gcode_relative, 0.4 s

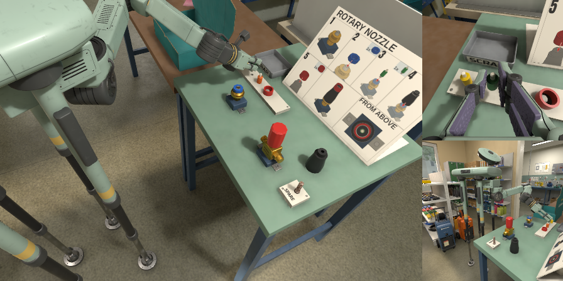R 744 -161 928, 81 -10 -57, -12 -99 0, 17. Base. Camera 22 -611 1543, 46 40 -79, 69 -72 4

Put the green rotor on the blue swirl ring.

G91 G1 X-76.2 Y-26.5 Z37.0 A-0.1 B0.1 C10.1 S12.3
